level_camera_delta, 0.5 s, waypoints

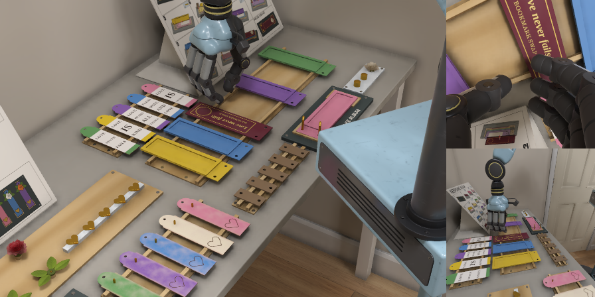R -13 793 1299, 1 100 -1, -85 0 -52, 22, tips 0 -23 175, 30 20 178, 0 22 178, -30 22 178. Camera 853, 0 60 80, 100 1 0

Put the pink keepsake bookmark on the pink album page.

R410508523500449502496t500500500i500500499m500498500r500498500
